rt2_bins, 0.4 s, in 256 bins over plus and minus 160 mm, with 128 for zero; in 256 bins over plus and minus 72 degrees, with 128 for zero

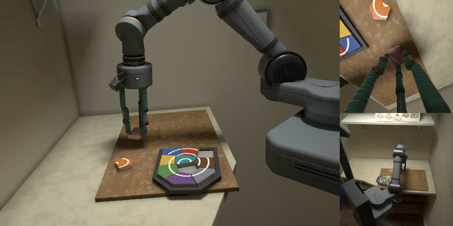R 537 241 920, 8 2 -100, 52 85 6, 45. Base. Camera -141 721 1243, 70 -64 -33, -69 -72 -8

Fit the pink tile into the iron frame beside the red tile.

0 99 122 144 117 102 194 177 128 128 128
